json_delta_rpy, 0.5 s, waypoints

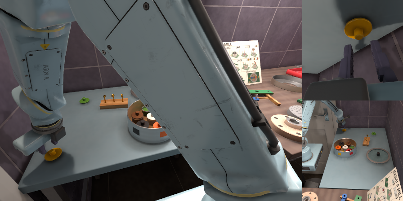R 394 403 54, 21 25 -94, -78 63 0, 28. Camera 17 188 402, 81 -24 -53, -28 -96 0

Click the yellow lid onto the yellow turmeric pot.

{"arm": {"position": {"x": -2.7, "y": 4.0, "z": -27.6}}}
